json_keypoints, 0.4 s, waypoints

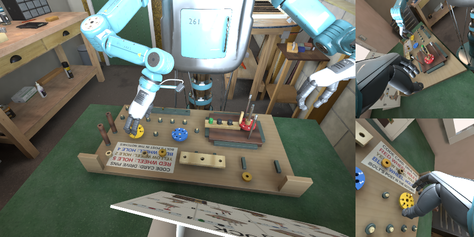R 496 -199 885, -22 -26 -94, 92 -37 -11, 67, tips 15 6 124, 24 88 125, 6 88 125. L 460 322 981, 0 0 -100, -20 98 0, 26, tips 15 -26 124, 24 -68 126, 6 -68 125. Base. Camera 925 5 1306, -74 -12 -66, -14 99 -3
{"right": {"points": [521.8, -167.8, 997.8, 455.4, -182.8, 889.7, 536.0, -215.5, 880.1], "thumb": [15.1, 5.6, 124.4], "index": [24.0, 87.7, 125.2], "middle": [6.3, 88.4, 125.2]}, "left": {"points": [459.1, 321.8, 1101.2, 454.9, 345.0, 981.3, 464.3, 299.6, 981.2], "thumb": [15.0, -26.5, 123.9], "index": [23.6, -68.0, 125.7], "middle": [6.2, -67.7, 125.3]}, "base": [0.0, 0.0, 0.000]}

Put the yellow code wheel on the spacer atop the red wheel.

{"right": {"points": [541.3, -185.5, 978.1, 466.5, -190.9, 874.7, 537.7, -240.1, 862.8], "thumb": [15.1, 5.3, 124.4], "index": [24.0, 87.9, 125.2], "middle": [6.3, 88.6, 125.2]}, "left": {"points": [459.1, 321.9, 1101.2, 454.9, 345.3, 981.2, 464.4, 299.3, 981.1], "thumb": [14.6, -26.1, 123.9], "index": [23.6, -67.9, 125.7], "middle": [6.2, -67.5, 125.4]}, "base": [-0.1, -0.2, 0.000]}
